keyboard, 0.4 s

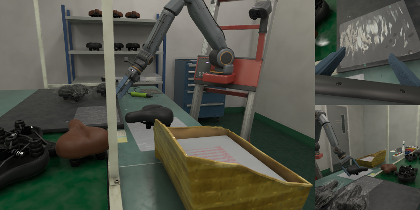R -222 288 1237, -56 76 -32, 3 41 91, 118. Camera 423, 0 27 96, 100 -1 0

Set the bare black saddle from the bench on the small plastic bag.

> d12 f5 s37 k14 q8
